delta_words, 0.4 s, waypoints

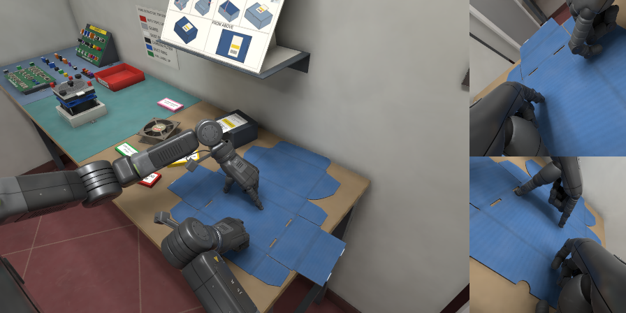R -38 638 406, 6 100 7, 61 -9 79, 30, tips 16 16 107, 16 78 107, 7 43 74, -10 40 67, -22 39 60. L 3 632 565, 4 100 5, -83 1 56, 74, tips 15 14 122, 15 -106 124, 6 -43 75, -10 -40 66, -21 -39 60. Base. Camera 643, -2 64 77, 100 3 0

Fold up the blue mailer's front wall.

R right 8 down 8 away 11 tipaway 1t500500500i500500500m500500500r500500499l500500500 L left 3 down 21 near 1 tipleft 1 close 14t502489503i500500501m500500500r499500500l500500500 B500500500
